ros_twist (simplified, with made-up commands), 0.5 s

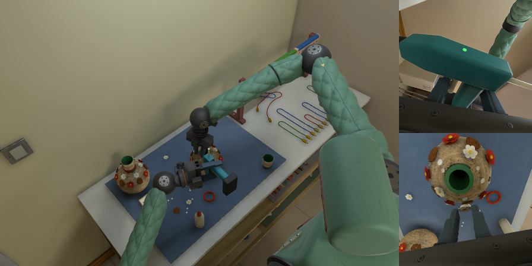R 716 -115 975, -2 9 -100, -96 -27 0, 23. L 523 -47 1122, -44 -90 0, 11 -5 99, 48. Base. Camera 53 427 2083, 51 -42 -75, -67 -74 -4

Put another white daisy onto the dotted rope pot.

right_twist: {linear: {x: -0.008, y: 0.025, z: -0.064}, angular: {x: 0.00, y: 0.01, z: 0.00}}
right_gripper: {position: 0.022}
left_twist: {linear: {x: 0.000, y: 0.001, z: 0.000}, angular: {x: 0.00, y: 0.00, z: 0.00}}
left_gripper: {position: 0.047}
cmd_vel: {linear: {x: 0.000, y: 0.000}, angular: {z: 0.000}}
